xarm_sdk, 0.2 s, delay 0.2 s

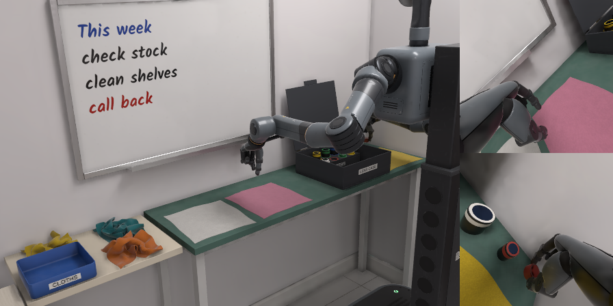R 585 -423 55, 7 -26 -96, 100 8 5, 13, tips 16 24 124, 25 64 125, 6 44 65, -13 41 58. L 417 447 142, 2 -1 -100, -98 20 -2, 20, tips 17 -21 124, 26 -71 125, 6 -44 75, -13 -40 67. Base. Camera -890 1463 740, 78 -54 -30, -58 -81 -5
right.set_servo_cartesian([585.1, -423.0, 55.2, 176.9, 15.1, 93.9])
right.set_gripper_position(116)
right.move_thumb(16.1, 24.3, 123.6)
right.move_index(25.0, 64.0, 124.9)
right.move_middle(5.6, 43.8, 65.4)
right.move_ring(-13.4, 41.4, 57.5)
left.set_servo_cartesian([416.7, 447.4, 142.1, -178.8, -0.4, -101.7])
left.set_gripper_position(176)
left.move_thumb(17.0, -21.1, 123.5)
left.move_index(25.7, -71.0, 125.1)
left.move_middle(5.6, -43.8, 74.9)
left.move_ring(-13.1, -40.2, 66.6)
base.move(0.0, 0.0, 0.0)

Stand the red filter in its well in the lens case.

right.set_servo_cartesian([558.9, -399.1, 120.7, 177.2, 14.8, 96.8])
right.set_gripper_position(0)
right.move_thumb(18.2, 36.3, 120.7)
right.move_index(24.1, 52.5, 121.7)
right.move_middle(5.6, 44.8, 63.4)
right.move_ring(-13.4, 42.4, 56.5)
left.set_servo_cartesian([416.7, 447.5, 142.2, -178.8, -0.4, -101.7])
left.move_thumb(17.0, -20.9, 123.5)
left.move_index(25.4, -70.3, 125.0)
left.move_middle(5.6, -44.2, 74.8)
left.move_ring(-13.4, -40.0, 65.8)
